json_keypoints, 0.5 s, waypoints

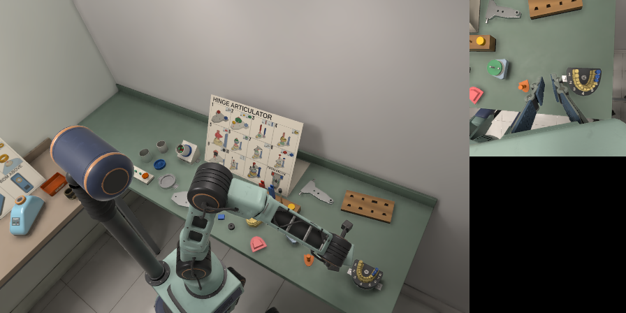R 375 -276 107, 35 19 -92, 47 -88 0, 19. Base. Camera -72 -551 1191, 36 58 -73, 72 -67 -18
{"arm": {"points": [332.4, -298.4, 217.4, 365.3, -258.8, 107.2, 383.9, -293.5, 107.4]}, "base": [0.0, 0.0, 0.000]}

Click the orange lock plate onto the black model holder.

{"arm": {"points": [277.2, -251.7, 174.0, 319.7, -181.8, 84.0, 347.5, -209.7, 84.1]}, "base": [0.0, -0.1, 0.000]}
